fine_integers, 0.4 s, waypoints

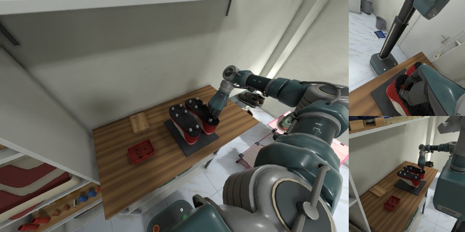R 369 -451 192, 0 0 -100, -39 92 0, 2, tips 21 35 124, 16 59 126, 7 44 63, -10 42 57, -22 41 51. Base. Head -30 49. Camera 121 -45 679, 57 -33 -76, -50 -87 0
36860,-45121,19177,6220,-30766,-26,227,2051,3464,12400,1557,5941,12557,689,4441,6299,-1028,4155,5684,-2162,4129,5145,0,0,0,-5253,8553

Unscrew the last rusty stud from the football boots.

36643,-45064,19195,15950,-26990,-26,0,1764,6352,11001,2157,2839,10956,689,4542,6213,-1016,4285,5600,-2142,4178,5087,5,2,2,-5248,8553
